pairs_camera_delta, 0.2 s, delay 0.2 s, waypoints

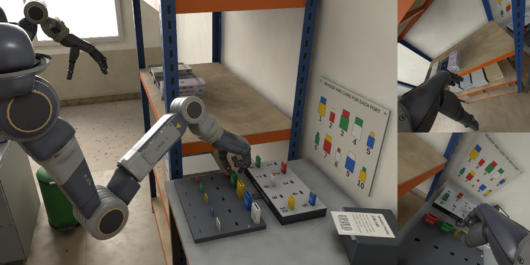R 101 103 939, 9 88 46, 98 -17 12, 4, tips 15 33 125, 16 60 125, 7 44 74, -10 40 66, -22 39 59. L -372 -197 1143, 2 90 44, -85 24 -46, 96, tips 15 12 123, 21 -106 124, 4 -106 125, -13 -107 122, -28 -104 102. Base. Camera 583, -2 -90 -44

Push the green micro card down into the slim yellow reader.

R: position x=-95 y=+22 z=+5 rotation rx=-1.4 ry=-4.2 rz=+1.5 grip=-1 thumb thumb_x=+0 thumb_y=+1 thumb_z=+0 index index_x=+1 index_y=+0 index_z=+0 middle middle_x=+0 middle_y=+0 middle_z=+0 little little_x=+0 little_y=+0 little_z=+0 | L: position x=+0 y=+0 z=+0 rotation rx=+0.1 ry=+0.0 rz=+0.0 | base forward=+0 left=+0 turn_left=+0.0
